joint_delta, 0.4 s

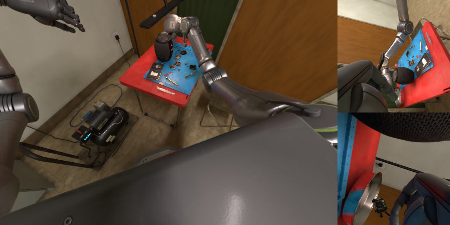R joints 52 24 67 33 -45 -84, 973 -351 109, 83 -42 -36, 45 89 1, 0, tips 21 47 128, 23 61 129, 8 53 77, -12 50 68, -26 49 62. L joints 63 29 90 82 -97 -72, 731 152 263, 58 -31 -75, 36 93 -11, 11, tips 18 -35 148, 18 -77 150, 7 -52 88, -12 -48 78, -26 -46 71. Torso joints 200. Camera 120 -23 474, 49 -18 -85, -33 -94 0

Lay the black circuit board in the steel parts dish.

R571479343533513482500t501503498i501497498m500500500r500500500l500500500 L500500500501500500500t500500500i500500500m500499499r500499499l501500500
